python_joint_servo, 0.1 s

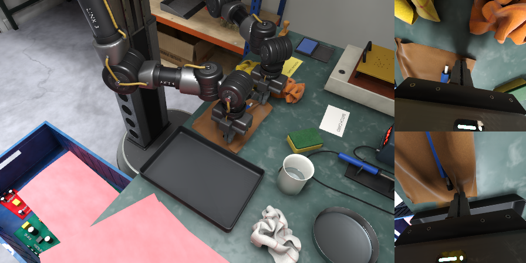R joints 6 1 -24 92 20 -98 -86, 426 -151 40, 0 0 -100, 100 0 0, 2. L joints 11 -5 -27 82 -9 -95 -55, 440 64 36, 0 2 -100, 100 -1 0, 3. Torso joints 866. Base. Camera 637 -634 741, -35 51 -79, 83 56 0
right.servo_j([0.100, 0.011, -0.427, 1.609, 0.355, -1.702, -1.497])
right.gripper.move(0.002)
left.servo_j([0.192, -0.092, -0.463, 1.439, -0.153, -1.662, -0.955])
left.gripper.move(0.003)
torso.move(0.866)
base.move(0.000, 0.000, 0.000)

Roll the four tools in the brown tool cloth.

right.servo_j([0.125, 0.009, -0.422, 1.611, 0.350, -1.729, -1.496])
right.gripper.move(0.003)
left.servo_j([0.206, -0.100, -0.451, 1.445, -0.156, -1.684, -0.962])
